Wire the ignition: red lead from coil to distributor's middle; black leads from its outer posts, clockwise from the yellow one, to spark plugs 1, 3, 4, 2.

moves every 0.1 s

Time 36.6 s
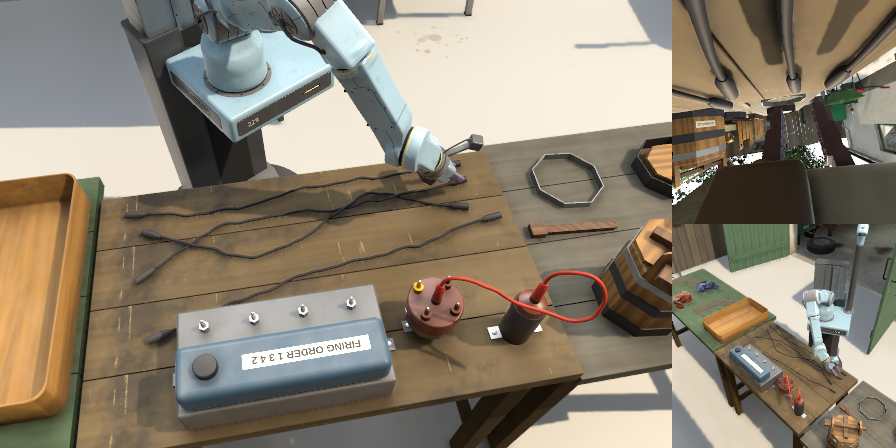C555 R570722437566572523467500594028e490620441

hold
hold
hold
R502502501
R503505502
R505509504
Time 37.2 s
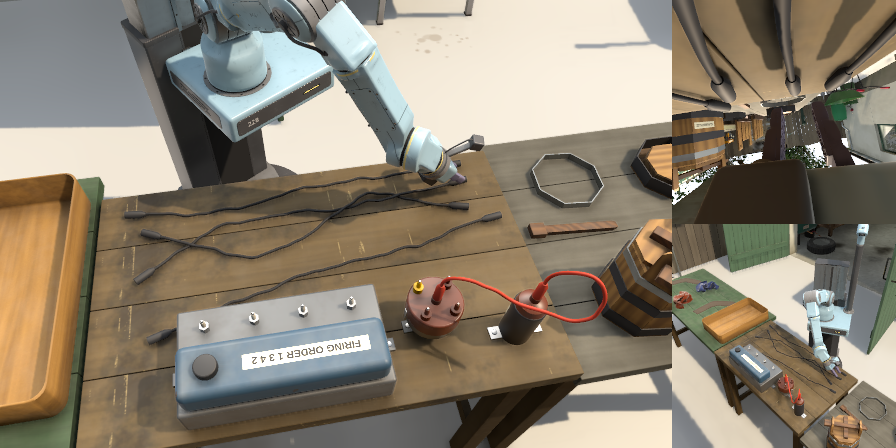C555 R571723437566572523467500594028e491621441

R506513505
R506515504
R504513502
R502509501
R501506500
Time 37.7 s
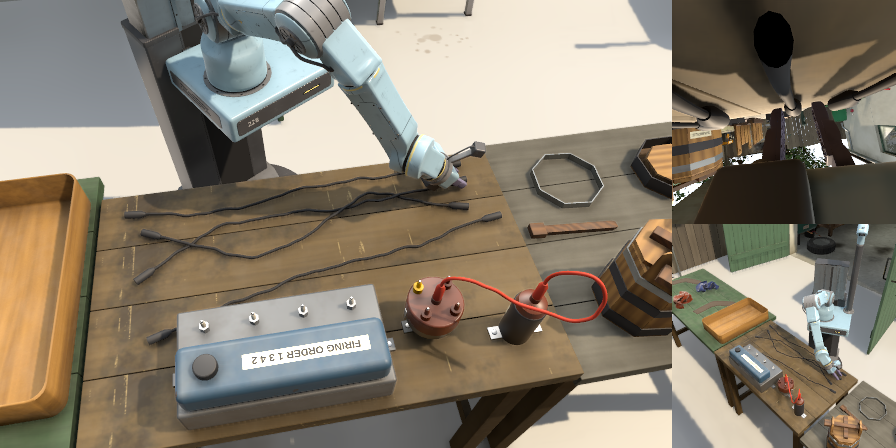C555 R573730439566572523467500594028e493627438

hold
hold
R500499500500500500472
hold
hold
